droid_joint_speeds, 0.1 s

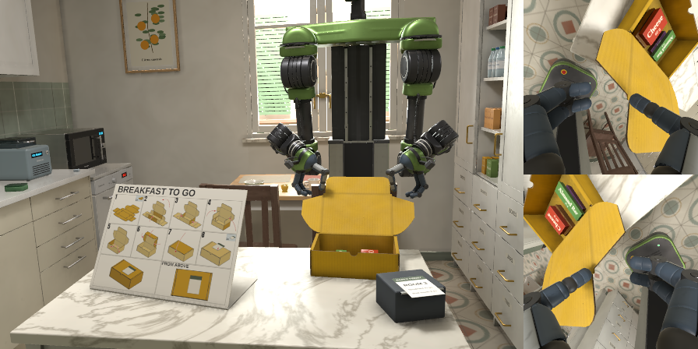R joints 10 -19 140 55 -86 127, 387 -135 1038, 22 31 -92, -50 -78 -38, 48, tips 0 -33 130, 12 32 131, -12 32 131. L joints 11 -17 138 57 -89 126, 394 138 1037, 20 -33 -92, 47 -80 38, 48, tips 0 33 130, 12 -32 131, -12 -32 131. Torso joints 700. Base. Camera 1883 21 1381, -96 -21 -18, -21 98 -4

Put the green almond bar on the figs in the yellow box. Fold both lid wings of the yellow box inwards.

[0.01, -0.02, 0.01, 0.01, 0.00, -0.01, 0.62, 0.000, 0.000, 0.000, 0.000, 0.000, 0.000, 0.000, 0.000, 0.000, 0.00, -0.01, 0.01, 0.00, 0.01, -0.01, 0.62, 0.000, 0.000, 0.000, 0.000, 0.000, 0.000, 0.000, 0.000, 0.000, 0.000, 0.000, 0.000, 0.00]
